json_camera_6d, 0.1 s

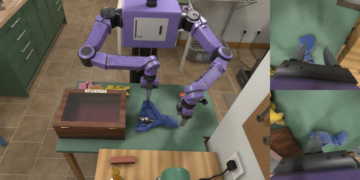R 75 38 1096, -4 82 58, 100 3 2, 2. L 242 152 1008, -12 68 73, 0 73 -68, 60. Base. Camera 931, 4 -68 -73
{"right": {"position": [0.075, 0.038, 1.096], "rotation": [-0.003, -0.579, 0.816, 0.999, 0.030, 0.025], "gripper": 0.002}, "left": {"position": [0.242, 0.152, 1.008], "rotation": [0.993, 0.086, 0.086, -0.004, 0.733, -0.681], "gripper": 0.060}, "base": [0.000, 0.000, 0.000]}

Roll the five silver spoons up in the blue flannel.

{"right": {"position": [0.075, 0.036, 1.099], "rotation": [-0.004, -0.580, 0.814, 0.999, 0.029, 0.025], "gripper": 0.000}, "left": {"position": [0.242, 0.152, 1.008], "rotation": [0.993, 0.086, 0.086, -0.004, 0.733, -0.681], "gripper": 0.060}, "base": [0.000, 0.000, 0.001]}
